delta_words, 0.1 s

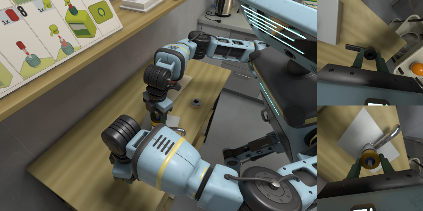R -4 575 492, 0 100 0, 69 0 -72, 52. L -87 568 260, 0 100 0, -14 0 -99, 33. Base. Camera 698, 0 71 70, 100 0 0

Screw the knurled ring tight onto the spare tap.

R down 3 away 1 close 10 L right 0 close 33 B500500500
